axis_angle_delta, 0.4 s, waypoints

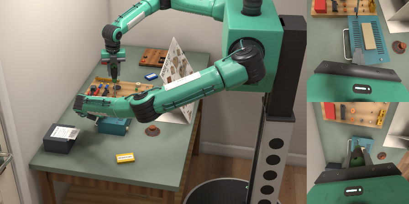R 643 -119 227, 1 0 -100, -98 -20 0, 33. L 677 23 81, -25 -66 -71, -93 37 -1, 0. Base. Camera 278 1639 1245, 8 -83 -55, -100 -10 0

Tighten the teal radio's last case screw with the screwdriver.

right position: 0.0 -0.2 0.0; rotation: 0.00 0.00 1.00 54.7; gripper: 2.3
left position: -0.3 -0.1 -1.1; rotation: 0.92 0.33 -0.21 0.8; gripper: 0.0
base: 0.0 0.0 0.0
